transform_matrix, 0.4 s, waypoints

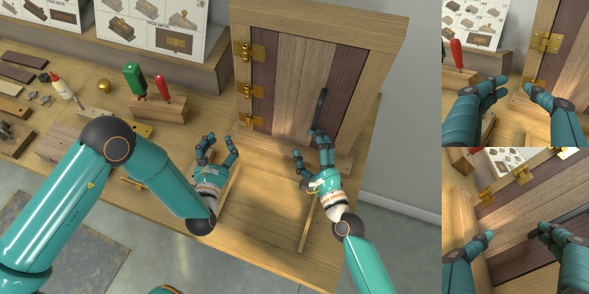R 645 -151 966, 78 63 3, 26 -36 89, 75, tips 0 -46 146, 12 45 146, -12 48 147. L 581 70 971, 97 21 -8, 22 -97 10, 25, tips 0 22 145, 12 -20 147, -12 -20 147. Base. Camera 179 -178 1714, 44 27 -86, 38 -92 -10
right matrix: -0.569 0.263 0.779 0.645 0.690 -0.363 0.627 -0.151 0.448 0.894 0.025 0.966; gripper: 0.075; thumb: 0.000 -0.046 0.146; index: 0.012 0.045 0.146; middle: -0.012 0.048 0.147
left matrix: 0.056 0.218 0.974 0.581 0.118 -0.971 0.210 0.070 0.991 0.103 -0.080 0.971; gripper: 0.025; thumb: 0.000 0.022 0.145; index: 0.012 -0.020 0.147; middle: -0.012 -0.020 0.147
base: 0.000 0.000 0.000

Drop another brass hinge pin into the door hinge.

right matrix: -0.566 0.271 0.778 0.646 0.688 -0.364 0.628 -0.151 0.453 0.891 0.020 0.966; gripper: 0.074; index: 0.012 0.083 0.137; middle: -0.012 0.010 0.139
left matrix: 0.104 0.421 0.901 0.505 0.066 -0.907 0.416 0.104 0.992 0.016 -0.122 0.940; index: 0.012 -0.020 0.146; middle: -0.012 -0.020 0.146
